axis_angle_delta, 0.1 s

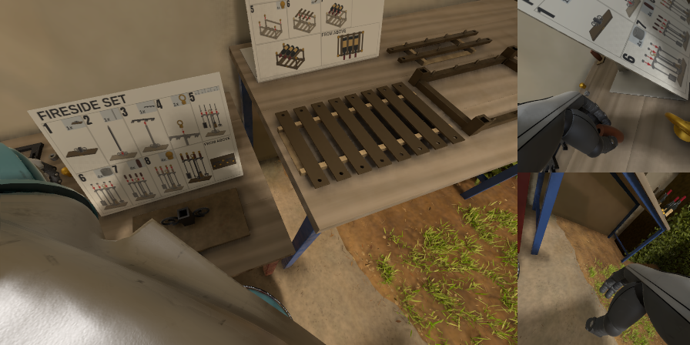R 100 -419 520, 0 0 -100, 100 -1 0, 50, tips 15 14 125, 21 80 125, 4 79 125. L 102 660 685, -11 5 -99, -93 -36 8, 20, tips 16 -29 124, 21 -64 126, 5 -65 125. Base. Head 33 59. Camera 189 37 1203, 44 28 -85, 54 -84 0

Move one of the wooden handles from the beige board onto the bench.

right position: 0.0 0.0 0.0; gripper: 5.0; thumb: 0.0 0.0 0.0; index: 0.0 0.0 0.0; middle: 0.0 0.0 0.0
left position: 0.0 0.0 0.1; gripper: 0.6; thumb: 0.1 -1.7 -0.5; index: -0.1 1.3 -0.4; middle: 0.0 0.6 -0.3
